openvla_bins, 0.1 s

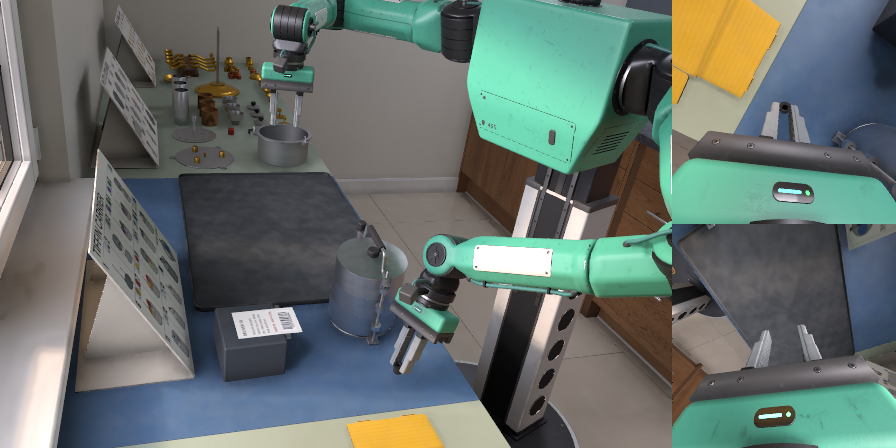R -114 -233 1363, -11 88 46, -99 -7 -9, 40. L 116 242 1065, -37 90 23, -60 -42 69, 15. Base. Camera 1504, 10 -88 -46

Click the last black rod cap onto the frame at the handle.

128 128 128 128 128 128 92 129 126 128 135 133 121 0 128 128 128
